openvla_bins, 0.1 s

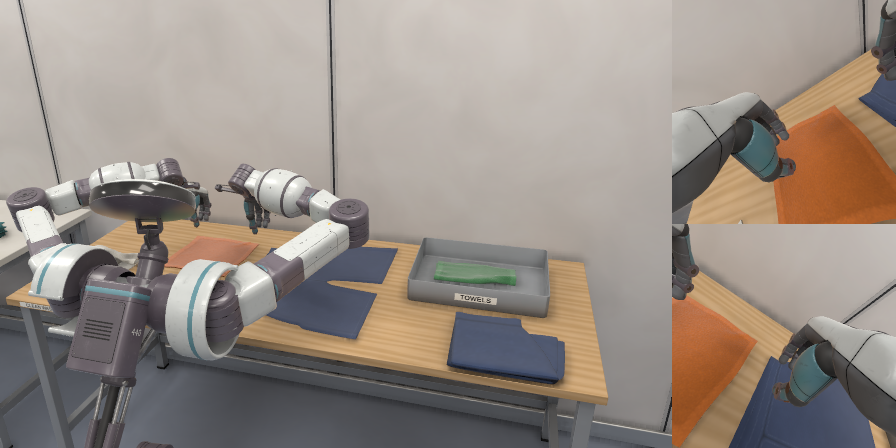R -285 6 2133, 3 91 42, 28 -41 87, 37, tips 21 30 153, 30 87 155, 6 87 154. L -510 -19 2198, 4 90 43, -28 42 -86, 37, tips 21 -29 153, 30 -87 155, 6 -87 155. Base. Camera 1799, -2 -92 -40

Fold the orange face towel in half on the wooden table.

128 128 128 128 128 128 80 128 128 128 128 128 128 128 128 128 128 128 128 128 128 128 80 128 128 128 128 128 128 128 128 128 128 138 128
